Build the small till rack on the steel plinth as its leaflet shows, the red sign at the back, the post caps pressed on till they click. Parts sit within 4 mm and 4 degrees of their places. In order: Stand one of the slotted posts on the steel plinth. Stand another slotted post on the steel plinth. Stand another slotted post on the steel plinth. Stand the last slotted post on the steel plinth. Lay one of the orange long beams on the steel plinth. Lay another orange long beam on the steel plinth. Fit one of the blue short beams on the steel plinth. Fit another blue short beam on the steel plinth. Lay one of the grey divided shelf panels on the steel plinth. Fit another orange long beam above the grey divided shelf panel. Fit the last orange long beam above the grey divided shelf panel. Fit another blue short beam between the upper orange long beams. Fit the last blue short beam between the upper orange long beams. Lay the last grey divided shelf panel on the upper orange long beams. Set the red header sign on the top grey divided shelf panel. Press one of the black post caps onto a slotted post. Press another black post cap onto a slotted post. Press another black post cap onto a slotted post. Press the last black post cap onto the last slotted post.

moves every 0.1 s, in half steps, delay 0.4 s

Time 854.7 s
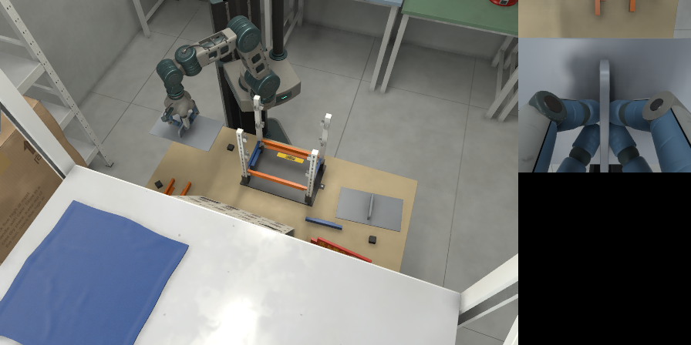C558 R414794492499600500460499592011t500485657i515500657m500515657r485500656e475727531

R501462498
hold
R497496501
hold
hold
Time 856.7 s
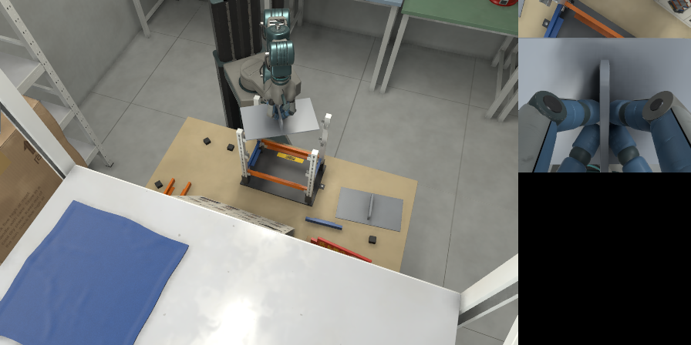C558 R507764475498600500418498557011t500485657i515500657m500515657r485500656e505725542

R500498500
Re488498500
hold
R497502501e483500501
R500526500e486500507
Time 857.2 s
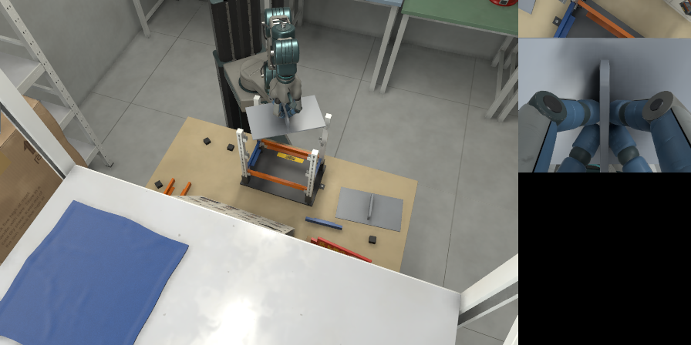C558 R510764475500600500417500555011t500485657i515500657m500515657r485500656e505725543

R500548500m501479488
R500546500m501479488
R502532501m501479488
R499526502m501479488
R497526501m501479488
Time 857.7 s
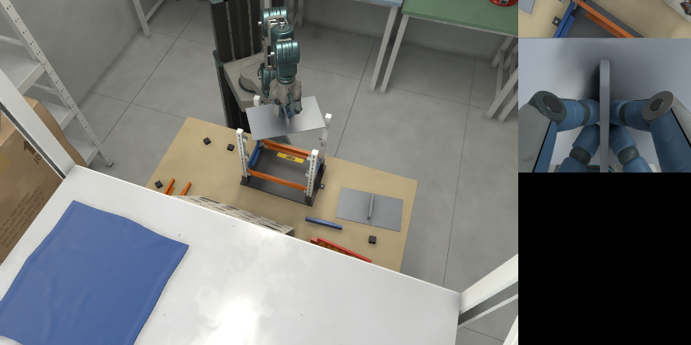C558 R510767475500600500417500555011t500485657i515500657m500515657r485500656e502725543

R501526498m501479488
R503530499m501479488
R499550502m501479488
R496574502m501479488
R499586502m501479488
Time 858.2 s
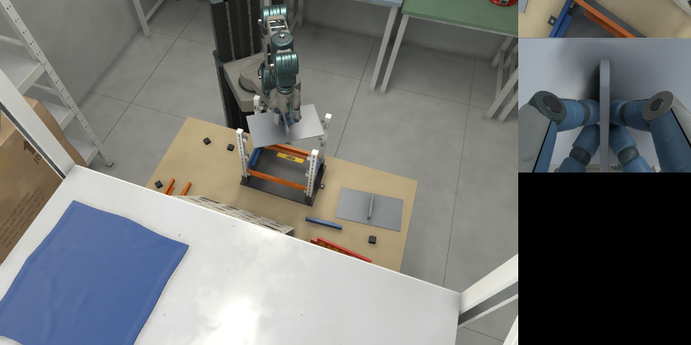C558 R509777475500600500417500555011t500485657i515500657m500515657r485500656e502725546

R500586500m501479488
R500586500m501479488
R500586500m501479488
R502580501499506502500m501479488
R501574503499512502500m501479488
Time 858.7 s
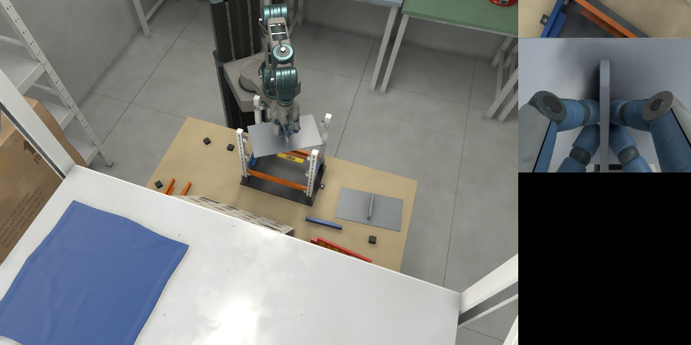C558 R509794475500600500417500555011t500485657i515500657m500515657r485500656e503725547

R499564502498522499500m501479488
R498556499498532499500m501479488
R500550500500536500500m501479488
R500548500500536500500m501479488
R500544500500536500500m501479488
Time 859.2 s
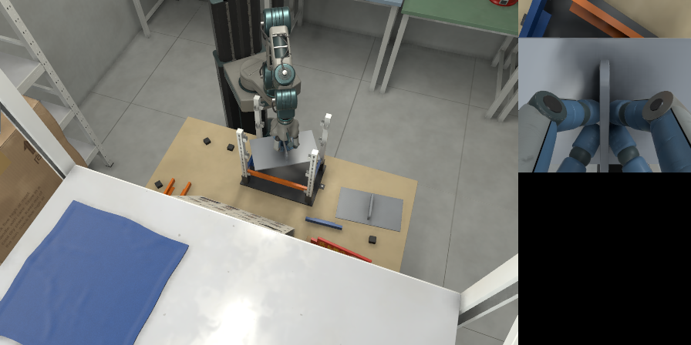C558 R510817475499600500419499559011t500485657i515500657m500515657r485500656e505725542

R499538502499534502500m501479488
R500530500497528501500m501479488
R499520502498520499500m502479488
R499508502500510500500m502479488
R500502500m502479488
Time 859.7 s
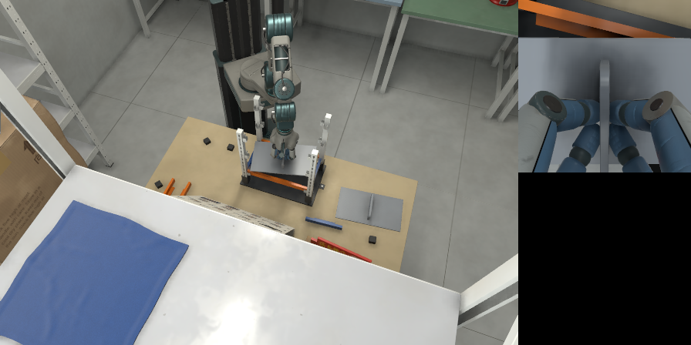C558 R509831475500600501442499582011t500485657i515500657m500515657r485500656e506726535

Rm502479488
Rm502479488
Rm502479488
R500498500497502501500m502479488
R500498500493504503500m502479488
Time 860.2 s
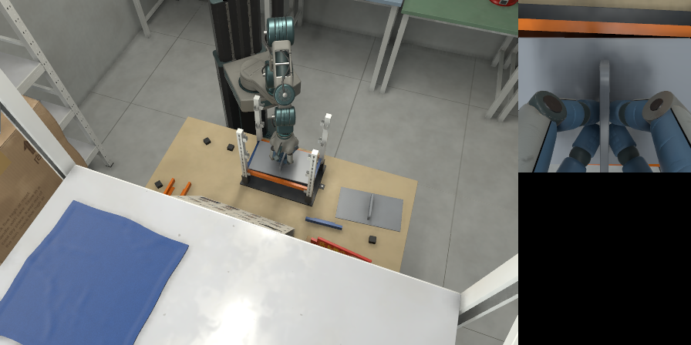C558 R509836475499600500456499590011t500485657i515500657m500515657r485500656e507727532

R502498501493504503500m502479488
R501500503493504503500m502479488r521499488
R499504502m502479488r521499488
R500508500m502479488
R500510500m502479488r520499488
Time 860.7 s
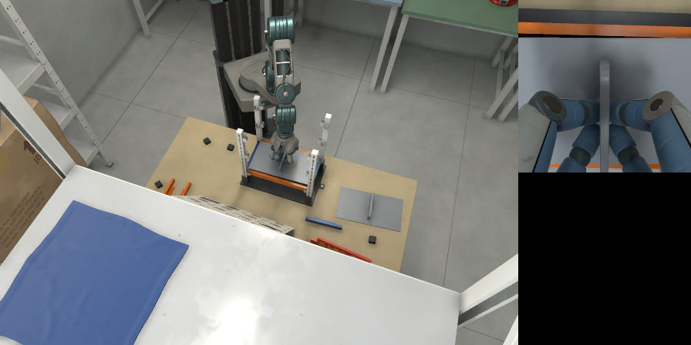C558 R509836475498600497457502590011t500485657i515500657m500515657r485500656e508726533

R500510500m502479488r520499488
R501508503m502479488r520499488
Rm502479488r520499488
R501500503i477499485m502479488r520499488
R501500503i477499485m502479488r520499488
